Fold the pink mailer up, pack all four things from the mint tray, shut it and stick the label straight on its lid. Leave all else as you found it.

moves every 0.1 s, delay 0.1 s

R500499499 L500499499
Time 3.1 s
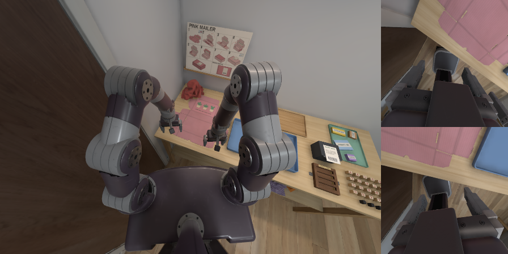C559 R532678324500600500600500508094e535553308 L469673343500600499600500507094e461556308

B498502495
B494507484
B488514469
B482521454
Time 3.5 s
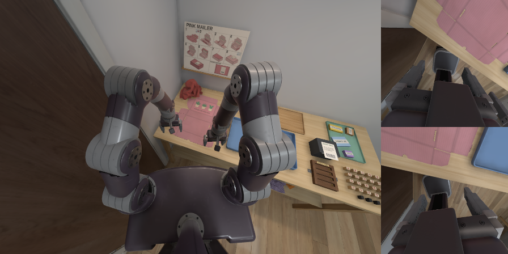C559 R531678324500600499600500508094e534553306 L469673342500600499600500507094e460556306

B477526442
B475529434
B474531430
B474531430
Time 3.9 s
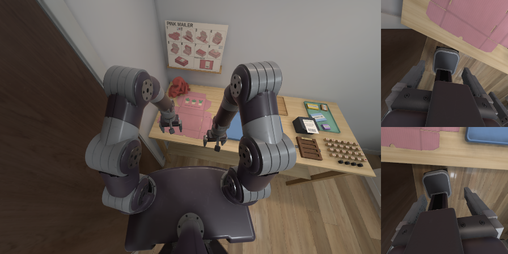C559 R532678325500600500600500508094e534553308 L469673343500600499600500507094e461556308

B475529435
B478526443
B483520455
B488513469
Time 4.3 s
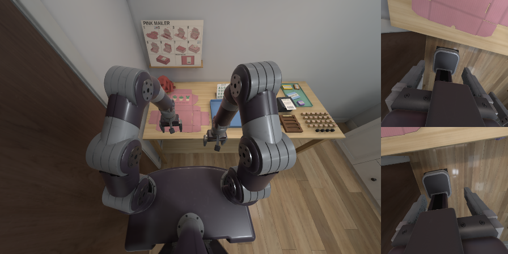C559 R532678325500600500600500508094e535553309 L470673344500600499600500507094e462556309

B494506485
hold
hold
hold
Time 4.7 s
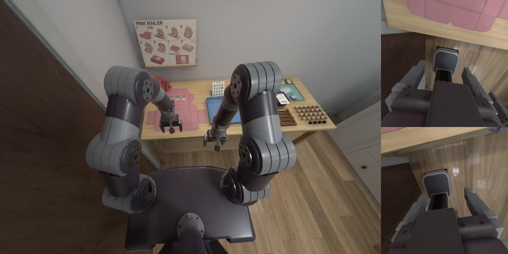C559 R532678324500600499600500508094e535553308 L469673343500600499600500507094e461556307

hold
hold
R499500498 L499500498
R500507499e500508501 L500507499e500508501
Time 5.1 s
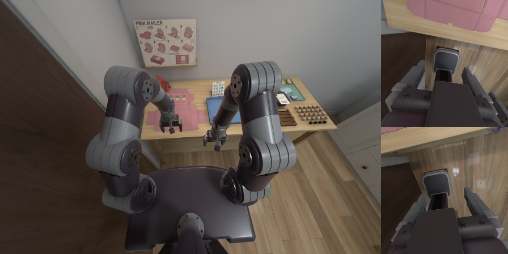C559 R532678324500600500600500508094e535553308 L469673343500600499600500507094e461556308

R500515500e500516500 L500515500e500516501
R500521500e500522501 L500521500e500522501
R500523499e500523502 L500522499e500523501
R500521498e500522500 L500521498e500522500
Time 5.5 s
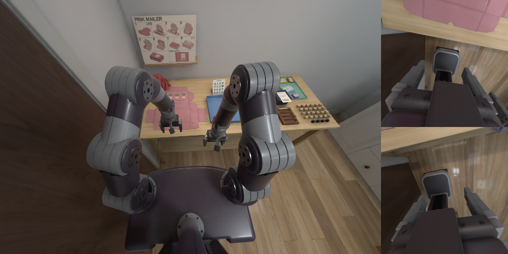C559 R532679324500600499600500508094e534554309 L469674343500600499600500507094e461557308

R500514499e501516497 L500514499e500517498
R500506499e501508497 L500506499
hold
hold
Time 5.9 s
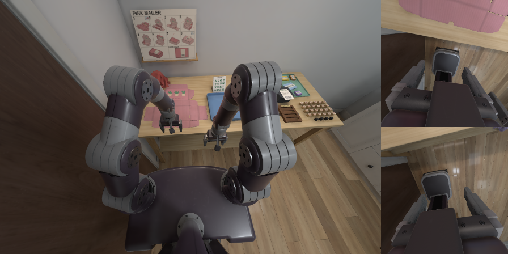C559 R532678324500600499600500508094e535553308 L469672343500600499600500507094e461556307

hold
hold
R494502519503500500490 L490504516503500500488
R488505539505500501479 L481508533506501499477
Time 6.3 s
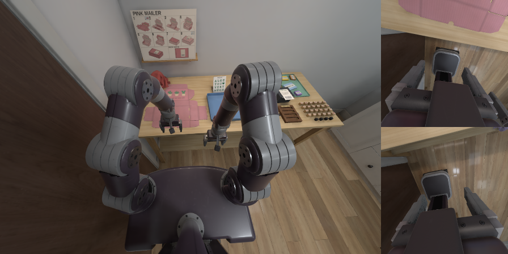C559 R531679328500600501600500508094e534554309 L468673346500600501600500507081e460557309

R485506547506501501500 L476510542507501499500
R486506548506501501490 L476510542507500500488
R486505547507500502500 L477509540508500500500
R487505546507500502490 L477509540508501500488
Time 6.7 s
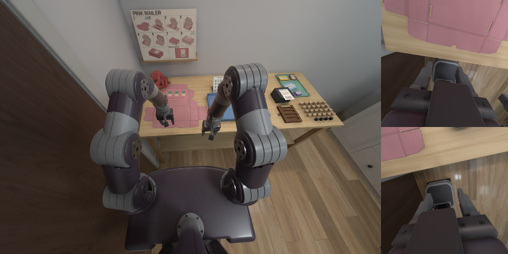C559 R525682348498600509600501507063e532560316 L458678363501599510600498506059e454564316

R487505546507501502500 L477509540508501501500
R486506547507501502489 L477509541508500502488
R486506547507500502500 L477510541508500502500
R486506547507500502489 L477510541508500502488
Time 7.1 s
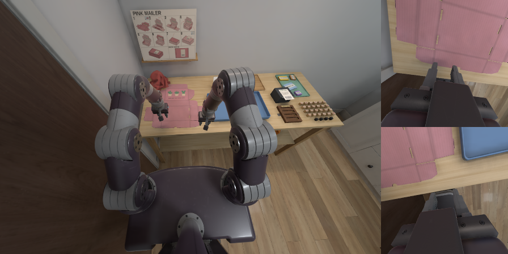C559 R519685368496598518600503506042e529568323 L448683381500598520600499505035e449574323

R486505547507501502500 L476509540508501502500
R486505546507501502490 L477508540509501502489
R487505547507500502500 L477509540509500502500
R487506547507500502490 L477509541508500502488
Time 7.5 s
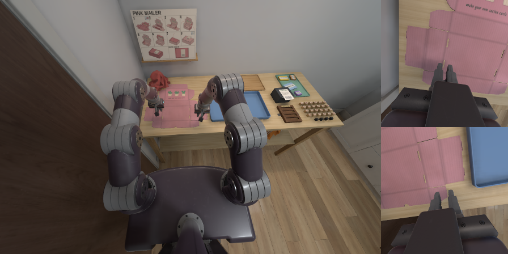C559 R513687389494596526600505506021e527578330 L438687398498595531600501505012e444585329

R487506547507501502500 L477509541508500502500
R487505547507501502489 L479508538508500502500
R487505546507500502500 L487505522505500502500
R487505543507500502500 L495500507
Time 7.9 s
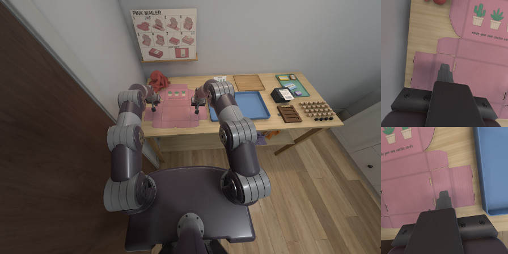C559 R507690409492593535600507506000e525593336 L430692413496592538600503504000e440599333

R492502526
hold
hold
R501499499
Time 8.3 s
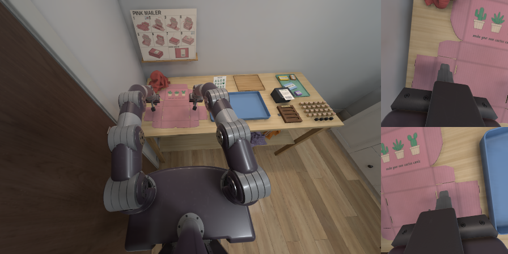C559 R504691416491592538600508506000e524599338 L429691413495592539600504505000e440599333

hold
hold
L501499499
L501498499
hold
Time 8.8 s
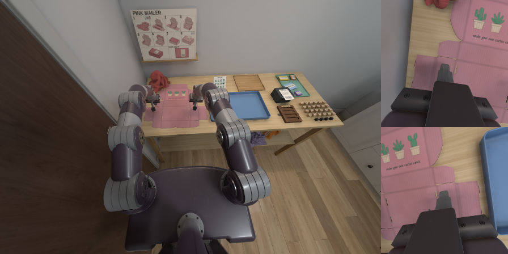C559 R505691416491592538600508506000e524599338 L430691413495592539600504505000e440599333

hold
R501499499
hold
R502510500503500501500 L502510498502500500500
R504530503507500501500 L503531498505500500500
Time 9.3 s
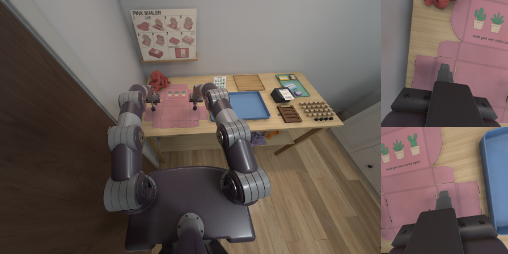C559 R505693417490591540599508506000e525600338 L430693414495591540600503505000e440600333

R505537504508500501500 L503539498505500500500
R503528503506500501500 L502529499505500500500
R501514500 L501514499504500500500
R501504498 L500504498
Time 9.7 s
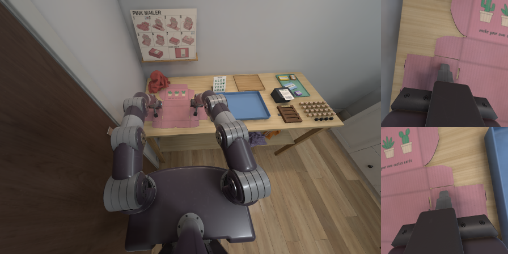C559 R506705418489588546599509507000e525610338 L431705413495589546600503505000e440609333

hold
hold
hold
R500501499501500500500 L501501499
R500504499502500500500 L501503499
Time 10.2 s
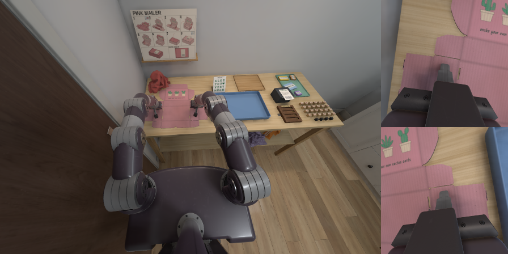C559 R506705418489588547599509507000e525610339 L430706413495588546600503505000e440609334

R500506499 L501506499
R500508499 L501508499
R500510497 L501510498
R500511495496500500500 L501511495496500500500
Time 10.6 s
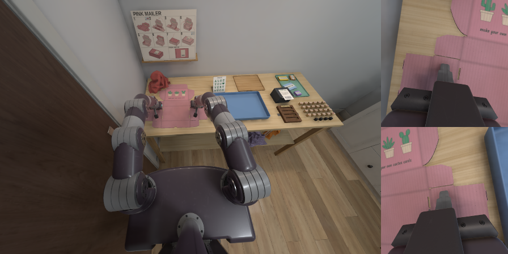C559 R506706420489586549599509507000e525611340 L430706415495588547600503505000e440611335

R500512491494500499500 L501511492494500500500
R500512486492500499500 L501512487492500499500
R500512480490500498500 L501512481490500499500
R500512476487500498500 L502512477489500499500
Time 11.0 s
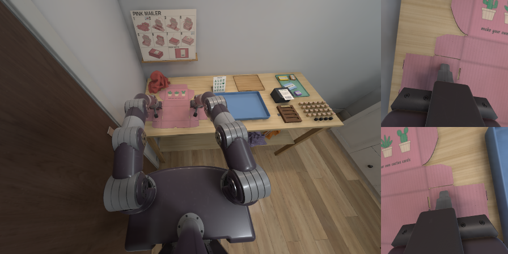C559 R506706417490589544599509506000e524610339 L430706412495591542600504505000e440610334

R501512474487500498500 L502511476489500499500
R501512475489500498500 L502511476490500499500
R501512474491500498500 L502510476491500499500
R501511474492500499500 L501510475492501499500
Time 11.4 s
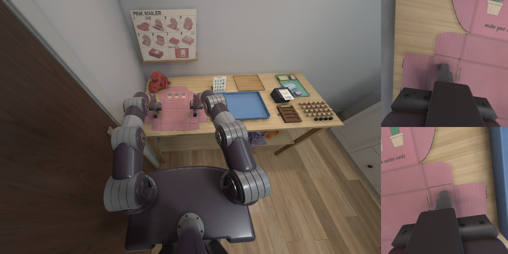C559 R506706410493594532600506505000e524607339 L431706406496595532600503504000e440607334

R501510474492500499500 L501509475492501499500
R501509475492500499500 L501508475492500499500
R501509475492500499500 L501508477492500499500
R501508475492500499500 L501507477493500499500
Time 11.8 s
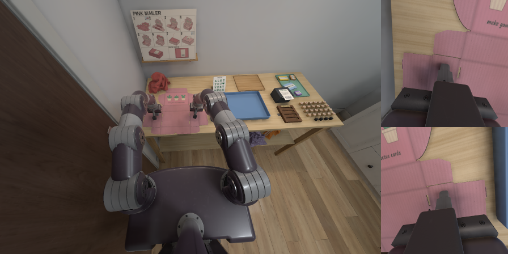C559 R506706402494597525600505504000e523603338 L431706398497597524600502503000e439603334

R501507476492500498500 L502507476493500499500
R502505476492500498500 L502506477493500500500
R501505477493500499500 L501506478493500500500
R501504478493500499500 L501505478493500499500
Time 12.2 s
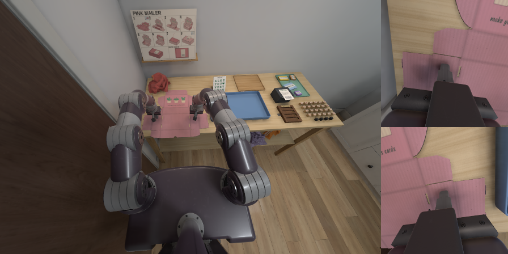C559 R507706394496599517600503504000e522600337 L432707390497599517600502503000e439600333

R501504478493500499500 L501504478493500499500
R501505477494501499500 L501505478493501499500
R501505478494501499500 L501505478493501499500
R502504477494500498500 L502504478494500499500
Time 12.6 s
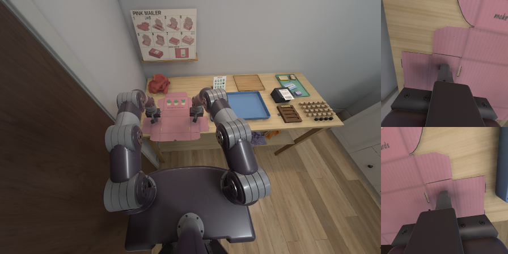C559 R507707386498600509600502503000e522597336 L432707383499600508600501502000e439598332

R501504478494500498500 L502504479494500500500
R501503478494500499500 L501503480495500500500
R501503479495500499500 L501503480496500499500
R502502480 L501502479
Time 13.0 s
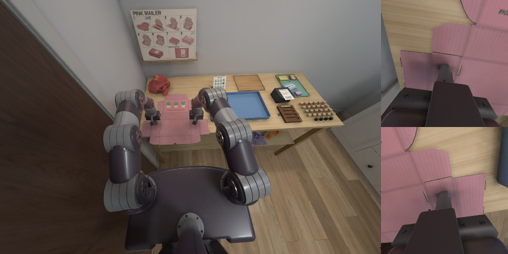C559 R507707378500600502600500503000e521595335 L432707376500600502600500502000e439595331

R502502480 L502503480498501500500
R501503481 L502503482
R501503484499501500500 L501503484
R501503487 L501503487
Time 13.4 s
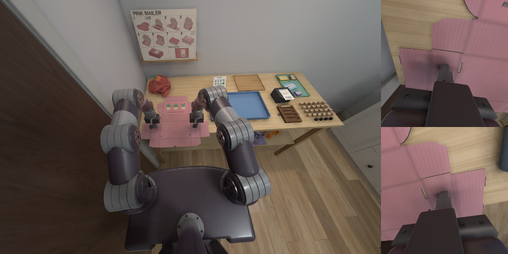C559 R508707372500600501600500502000e520592333 L433707369500600500600500501000e438592330

R501503491 L501503491
hold
R500503496
hold
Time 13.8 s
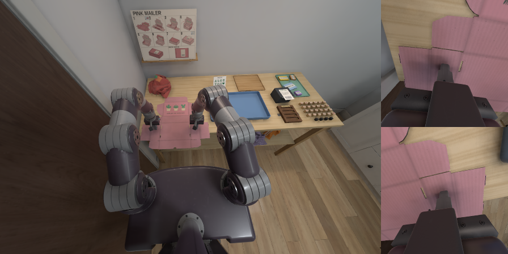C559 R508707369500600500600500502000e520591333 L433707367500600500600500501000e438591329

hold
R501501498500500500510 L501501497500500500500
R503489507503499503508 L502490499501500500500
R507476517506499506517 L503479500502499500500
R510474524510499509500 L505480497503499500500
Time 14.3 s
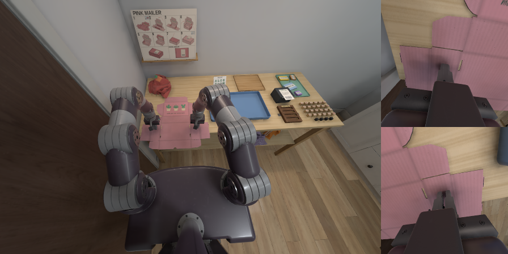C559 R510702372496600504600504502018e523587332 L433703367500600502600500502000e439587327

R513482525512498510511 L506489491504499500500
R515487525514497510500 L506495489504499500500
R514488526515497510511 L506496489504499500500
R515488526515497509500 L506496489504499500500
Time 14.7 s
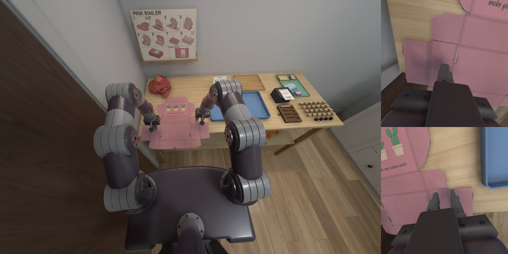C559 R515696384480595523598518508040e532584331 L436700363500600508600500503000e440581325

R515487526516497508512 L506496488503499500500
R514487525516497508500 L506496489503500500500
R513488525516496508511 L506497489504500500500
R512488526516497508500 L506497488504499500500
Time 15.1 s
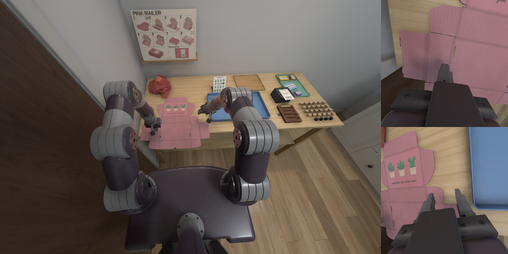C559 R520691395468585542595527518063e541590325 L438699359499599513600500504000e442578323

R510489526515498509507 L508497487503499500500
R504492523512502511500 L511499486
R498496521509506513504 L514501484498500499500
R493499518505508514500 L515502484497500499500
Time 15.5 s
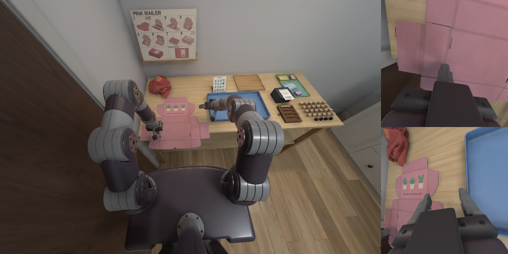C559 R523688406457571556590538520074e546600323 L442698353499599515600500505000e444575321

R490502514501508515504 L516503484496500499500
R489502512499508516500 L516503484496500499500
R489502512498508516504 L516503484496500499500
R488502512498508516500 L516503484495500499500
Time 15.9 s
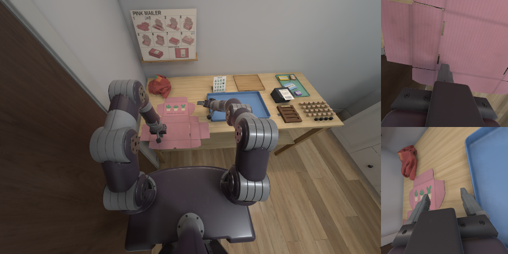C559 R519690412450561561581557509082e546608325 L449700346501600509600499505000e449575320

R488503512498508516503 L515503485495500499500
R488503513498507516500 L515503485496500500500
R487502512497506516504 L516503484496500500500
R487502512497506517500 L516503484496500500500
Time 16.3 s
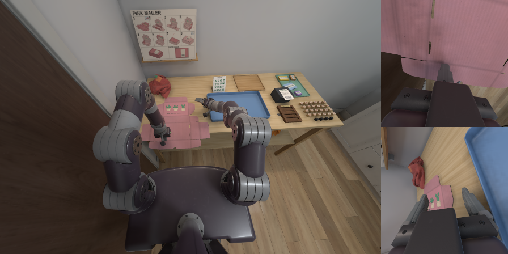C559 R514691418444552565567575498089e545616328 L456701340501600503600499505000e454576321

R487502512497505517504 L516503484496500500500
R487503512496504517500 L516504484496500500500
R488503512496504516500 L515505484496500500500
R488503510497503512500 L513510488497500500500
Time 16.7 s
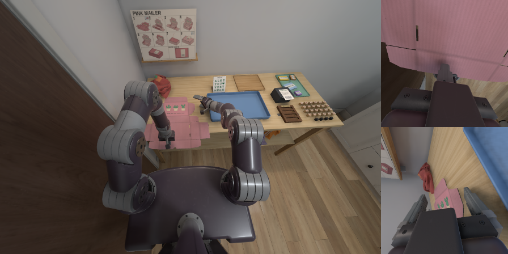C559 R509693424438541567546588488093e545625331 L463703333500600497600500505000e460577321

R488502508498502508500 L510516493498500500500
R490501505 L506520497
R491501503 L503519499
L501512499
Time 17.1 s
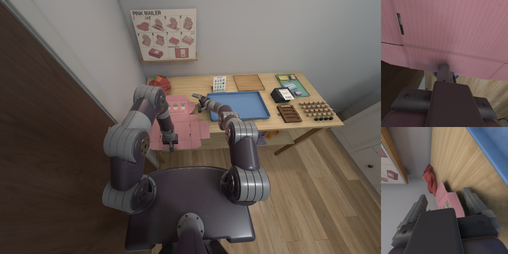C559 R505694428437538567540591486093e543630333 L466711332500600495600500505000e464585323

L500504499500500500500
hold
hold
hold
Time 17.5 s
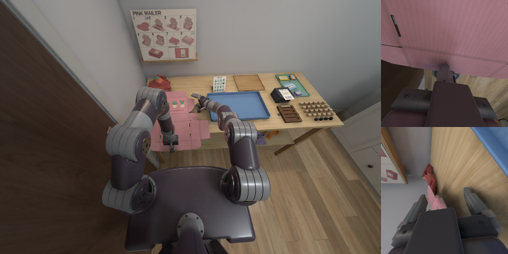C559 R505694428437538567540591486093e543631333 L466712332500600495600500505000e464586323

hold
R499499499
hold
R499498499
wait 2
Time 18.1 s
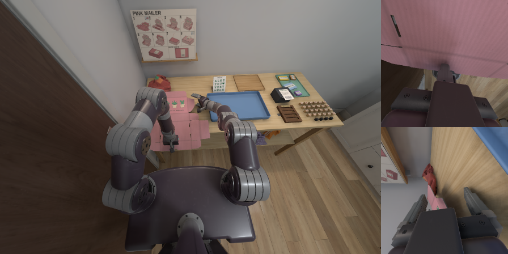C559 R505694428436538567540591486093e542630333 L466712332500600495600500505000e464586323

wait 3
R490498498500500501500
R480497498
R475496498
R477496498
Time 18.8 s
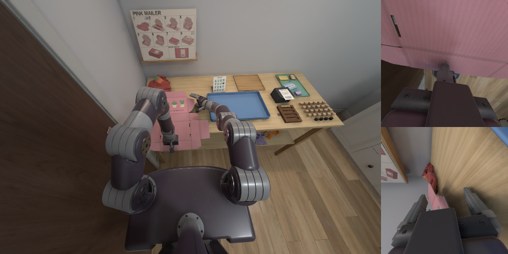C559 R499693427436538567539591486093e539630332 L466712332500600495600500505000e464586323

R486496498
hold
hold
hold
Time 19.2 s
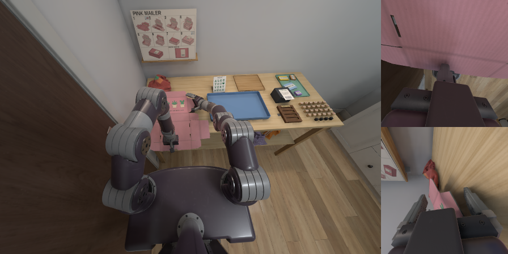C559 R494692427436538567539591486093e537630332 L466712332500600495600500505000e464586323

L500486498
L499474500500500500537
L495474514
L490480530500500500540
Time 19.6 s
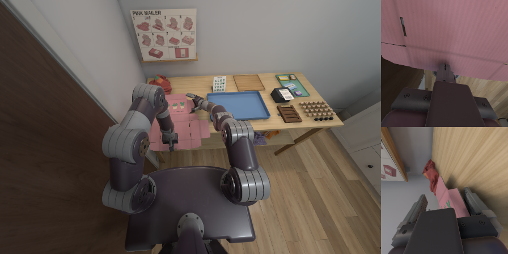C559 R494692427436538567539591486093e537630332 L465704334500600495600500505033e462579321

L488486539500500500540
L488490543500500500540
L490494544500500500519
L493499543500500500512
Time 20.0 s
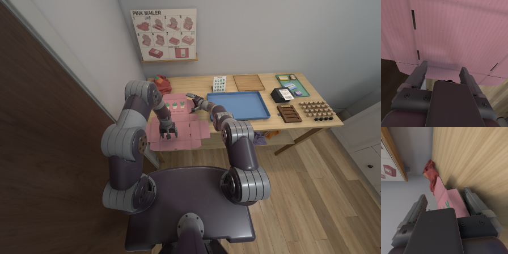C559 R495693427436538567539591486093e537630332 L460700352501600495600500505090e457580324

L496506538
L498511531
L499515518
L500516506
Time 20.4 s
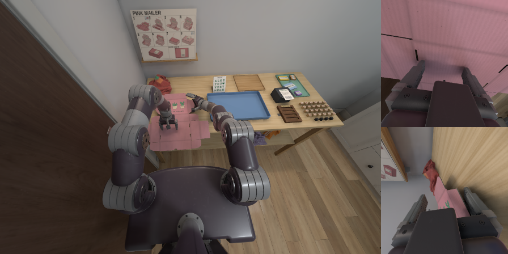C559 R495693427436538567539591486093e537630332 L459705365501600494600500505094e456590329

L501511500
hold
hold
hold
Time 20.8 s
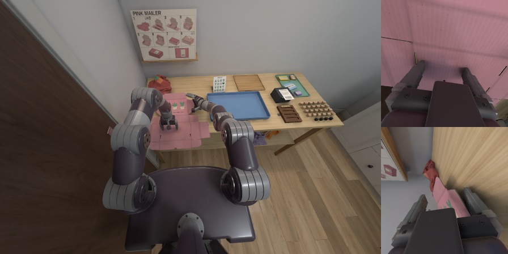C559 R495693427436538567539591486093e537630332 L459707366500600495600500505094e456592330

hold
L501504498
L501506498
L501507498
L501508498
L501509498
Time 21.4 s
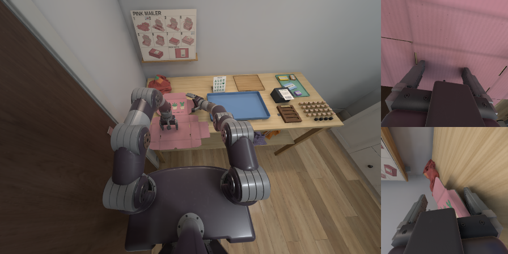C559 R494692428436538567539591486093e537631333 L459707367500600495600500505094e456592331

R500500499499500500500
hold
hold
R499504495501492491474
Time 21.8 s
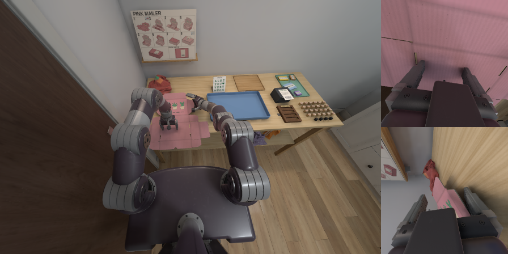C559 R494692428436538567539591486093e537630333 L459707367500600496600500505094e456592331

R499509490502485482460
R500511489503481479460
R499510490503480480460
R499509490501481480460
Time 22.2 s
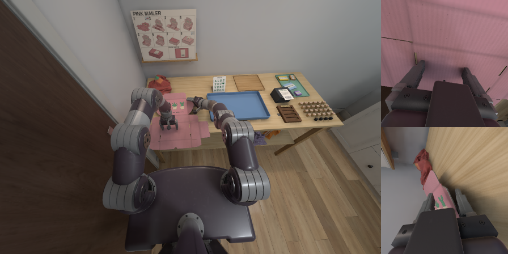C559 R494696424433551554561579501040e538628336 L459707367500600496600500506094e456592331

R498507491499484481475
R498504494499491487500
R499501495500497494500 L500509498
R498491493502498493500
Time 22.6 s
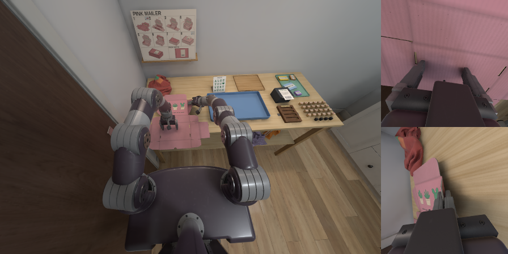C559 R494699421437565543576564515007e536624338 L459707367500600495600500505093e456592331

R498483489505497488500
R498478487506496487500
R499478485505494490500
R499479485504493493500
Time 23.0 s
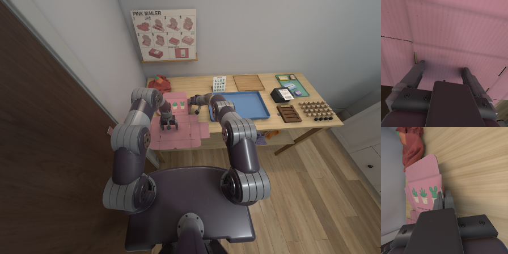C559 R494692418446570547584549523007e533610335 L459707367500600495600500505093e456592331

R500480486503494494500
R500485491501496496500
R500493496
R500497499
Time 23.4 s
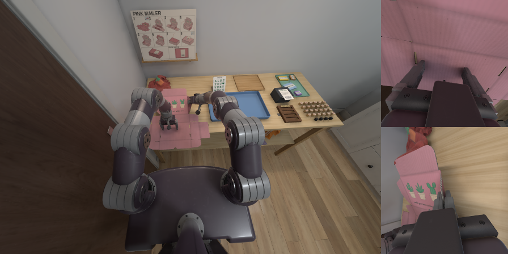C559 R494685413448571547585542531007e533603332 L459707367500600496600500506093e456592331

R501498500499499500500
hold
hold
hold
